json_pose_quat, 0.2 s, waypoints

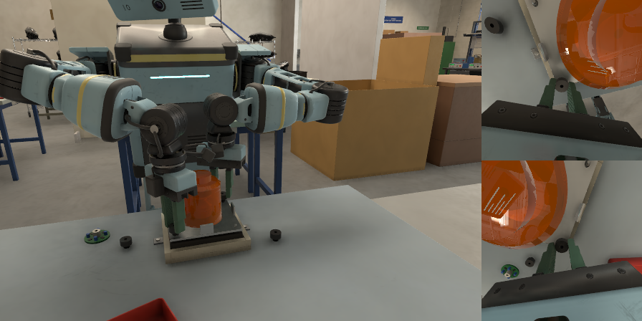R 526 -71 76, 0 1 -100, 87 49 1, 25. L 399 59 76, -1 -1 -100, -51 -86 1, 24. Base. Camera 1128 -97 404, -91 26 -31, 28 96 -1
{"right": {"position": [0.526, -0.071, 0.076], "rotation": [0.003, -0.505, -0.863, -0.005], "gripper": 0.025}, "left": {"position": [0.399, 0.059, 0.076], "rotation": [0.004, 0.965, -0.263, -0.002], "gripper": 0.024}, "base": [0.000, 0.000, 0.000]}

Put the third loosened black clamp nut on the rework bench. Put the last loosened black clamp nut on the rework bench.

{"right": {"position": [0.526, -0.070, 0.076], "rotation": [0.005, -0.277, -0.961, -0.004], "gripper": 0.000}, "left": {"position": [0.399, 0.058, 0.076], "rotation": [0.004, 1.000, -0.017, 0.000], "gripper": 0.000}}
